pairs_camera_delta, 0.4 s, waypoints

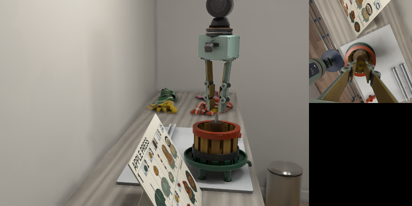R 218 4 1298, 0 98 22, -74 -15 66, 32. Base. Camera 558, -1 -97 -22

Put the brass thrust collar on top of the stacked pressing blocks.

position x=+1 y=+16 z=+3 grip=-8 | base forward=+0 left=+0 turn_left=+0.0
